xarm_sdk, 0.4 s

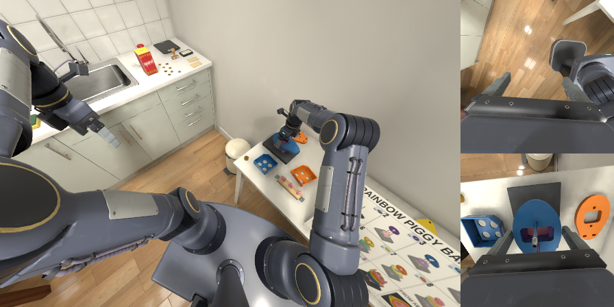R 611 -62 84, 0 0 -100, 88 -47 0, 103. L 150 470 411, 0 0 -100, 0 -100 0, 110. Base. Camera 37 27 750, 49 20 -85, 37 -93 0
right.set_servo_cartesian([610.6, -62.4, 83.9, -179.9, 0.0, 61.7])
right.set_gripper_position(795)
left.set_servo_cartesian([150.2, 470.1, 411.2, 179.9, 0.1, 0.0])
left.set_gripper_position(850)
base.move(0.0, 0.0, 0.0)

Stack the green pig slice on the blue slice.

right.set_servo_cartesian([596.7, -73.1, 124.5, -180.1, -0.2, 56.6])
right.set_gripper_position(826)
left.set_servo_cartesian([150.1, 470.1, 411.2, 179.9, 0.0, 0.0])
